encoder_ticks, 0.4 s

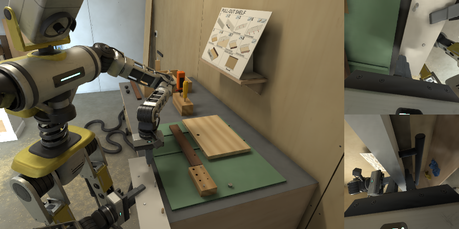R joints 41 38 -110 90 56 42 76, 328 5 829, 37 93 0, 0 0 -100, 18. L joints 53 41 -83 125 57 -91 31, 299 119 868, 1 0 -100, -78 -63 0, 0. Torso joints 466. Base. Camera 615 -460 1431, -32 82 -48, 93 37 2
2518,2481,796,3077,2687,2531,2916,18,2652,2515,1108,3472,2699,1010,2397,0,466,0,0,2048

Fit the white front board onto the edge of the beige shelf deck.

2518,2485,798,3086,2689,2525,2910,0,2655,2511,1112,3473,2706,1003,2400,0,465,0,0,2048
